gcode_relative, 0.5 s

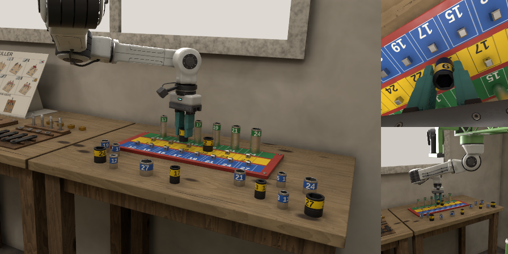R 786 -31 60, -1 0 -100, 30 95 0, 28. Base. Camera -248 -522 356, 88 40 -24, 42 -91 4

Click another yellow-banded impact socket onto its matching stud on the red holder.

G91 G1 X35.4 Y-0.1 Z-8.8 A-0.2 B0.4 C-5.2 S0.5
